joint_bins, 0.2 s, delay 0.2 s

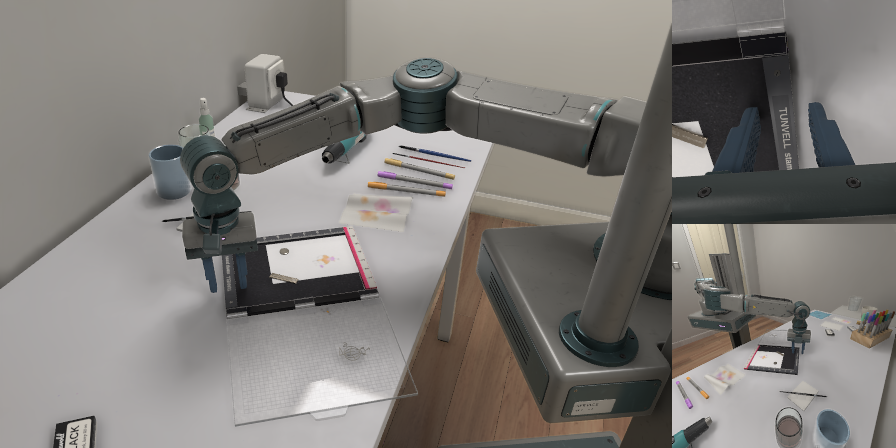R joints -44 89 79 68 -85 81 106, 218 623 788, 1 -2 -100, -9 100 -2, 38. Torso joints 516. Camera -556 511 1428, 82 -7 -57, -9 -100 0

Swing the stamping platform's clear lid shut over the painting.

128 128 128 128 128 128 128 88 128
